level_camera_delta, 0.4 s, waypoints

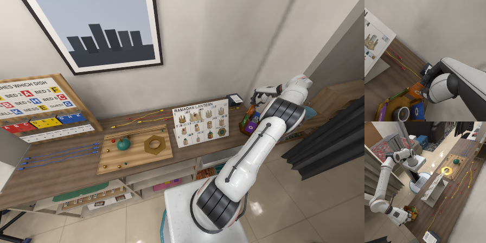R 551 602 710, -1 100 5, -37 -5 93, 0, tips 21 57 176, 33 76 177, 8 75 178, -14 61 79, -31 60 72. Base. Head -15 48. Camera 1597, 0 74 67, 100 0 0

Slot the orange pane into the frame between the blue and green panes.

R501556500500500500500t500522492i498489496m499487494r500500500l501500500 E500500
